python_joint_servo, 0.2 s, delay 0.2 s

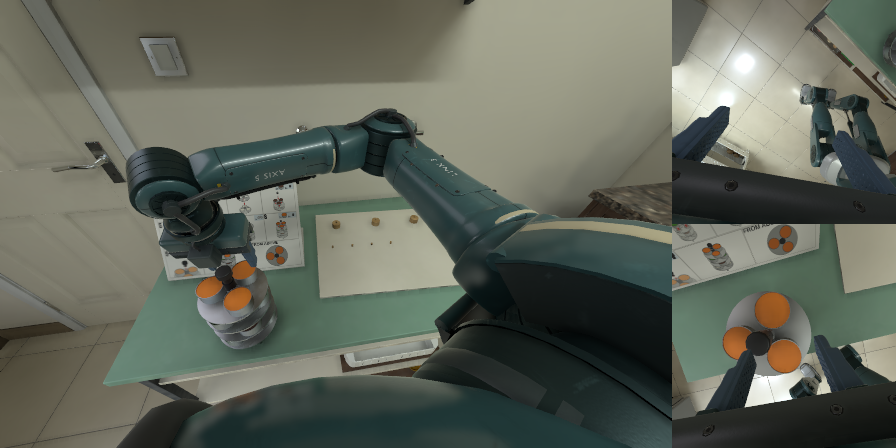R joints 93 19 -88 107 -100 99 114, 430 -39 264, 24 -12 -96, -47 -88 0, 63. L joints 22 135 0 107 138 -100 12, 277 401 502, 0 0 -100, 0 -100 0, 110. Torso joints 419. Base. Head -34 41. Camera 99 -47 594, 62 -42 -66, -56 -83 0
right.servo_j([1.629, 0.336, -1.533, 1.864, -1.749, 1.720, 1.993])
right.gripper.move(0.063)
left.servo_j([0.380, 2.351, 0.005, 1.861, 2.410, -1.742, 0.211])
left.gripper.move(0.110)
torso.move(0.419)
base.move(0.000, 0.000, 0.000)
head.move(-0.600, 0.721)

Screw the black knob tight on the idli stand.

right.servo_j([1.656, 0.482, -1.584, 2.170, -1.962, 1.594, 1.663])
right.gripper.move(0.067)
head.move(-0.598, 0.721)
